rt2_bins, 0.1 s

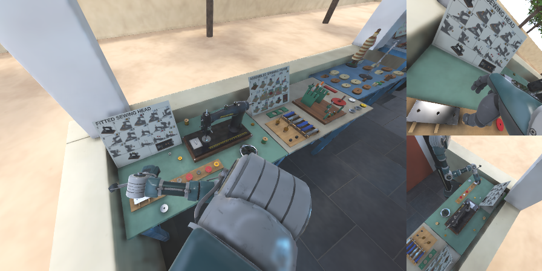R 474 -166 96, -1 -1 -100, 68 -73 0, 58, tips 15 8 125, 24 81 125, 6 81 125, -10 40 66, -21 39 60. Base. Head -57 50. Camera 94 -68 797, 35 -53 -77, -84 -55 0

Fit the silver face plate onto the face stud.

0 128 141 124 128 129 143 120 128 128 128 128 129 128 128 129 129 128 128 128 128 128 128 128 128 128 128 128
